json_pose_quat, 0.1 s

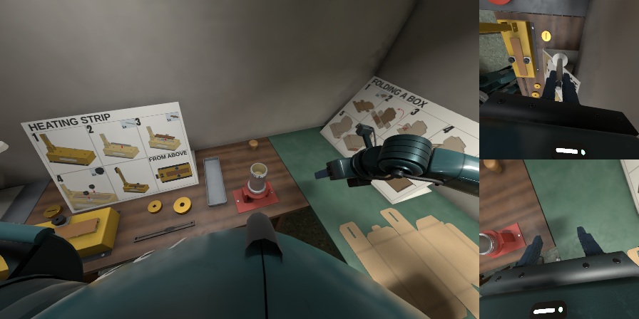R 428 -237 134, 46 11 -88, 23 -97 0, 68. L 339 668 322, 3 -11 -99, 98 22 1, 13. Base. Head 6 48. Camera 108 8 524, 67 7 -74, 10 -99 0
{"right": {"position": [0.428, -0.237, 0.134], "rotation": [0.030, -0.964, -0.112, -0.241], "gripper": 0.068}, "left": {"position": [0.339, 0.668, 0.322], "rotation": [0.045, 0.625, 0.778, -0.033], "gripper": 0.013}, "base": [0.000, 0.000, 0.000], "head": [0.104, 0.836]}

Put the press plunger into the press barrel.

{"left": {"position": [0.348, 0.635, 0.332], "rotation": [0.047, 0.653, 0.755, -0.037], "gripper": 0.000}}
